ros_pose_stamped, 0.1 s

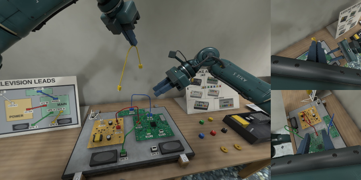R 444 -147 256, 12 73 -67, 98 -17 -1, 33. L 523 -54 444, 52 -49 -71, -69 -73 0, 2. Base. Camera 119 -11 461, 86 -11 -51, -13 -99 0
right_pose: {position: {x: 0.4436, y: -0.1467, z: 0.2564}, orientation: {x: -0.701, y: -0.586, z: -0.308, w: 0.265}}
right_gripper: {position: 0.0328}
left_pose: {position: {x: 0.5234, y: -0.0543, z: 0.4440}, orientation: {x: 0.859, y: -0.340, z: 0.356, w: 0.142}}
left_gripper: {position: 0.0025}
base: {forward: 0.0000, left: 0.0000, turn_left: 0.000}

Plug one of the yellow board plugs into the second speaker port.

right_pose: {position: {x: 0.4435, y: -0.1468, z: 0.2566}, orientation: {x: -0.701, y: -0.586, z: -0.307, w: 0.265}}
left_pose: {position: {x: 0.5241, y: -0.0540, z: 0.4431}, orientation: {x: 0.858, y: -0.341, z: 0.356, w: 0.142}}
left_gripper: {position: 0.0002}
base: {forward: -0.0001, left: 0.0001, turn_left: 0.000}
